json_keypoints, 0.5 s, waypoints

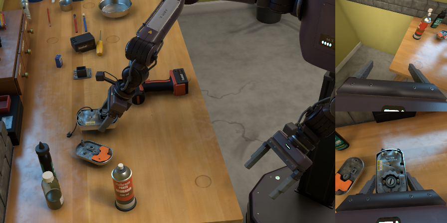R 596 -569 45, 37 -44 -82, -77 -64 0, 79. L 608 0 139, 67 -36 -64, -47 -88 0, 101. Camera 1370 293 1070, -59 -46 -66, -59 81 -3
{"right": {"points": [551.7, -516.6, 143.5, 633.5, -537.0, 44.8, 557.7, -600.7, 44.9]}, "left": {"points": [526.8, 43.9, 216.1, 579.0, -53.1, 139.2, 636.3, 53.5, 138.8]}}

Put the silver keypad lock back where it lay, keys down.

{"right": {"points": [554.9, -529.4, 133.1, 633.2, -553.7, 34.9, 565.1, -610.7, 34.9]}, "left": {"points": [526.4, 44.5, 216.3, 578.6, -52.5, 139.4, 635.9, 54.0, 139.0]}}
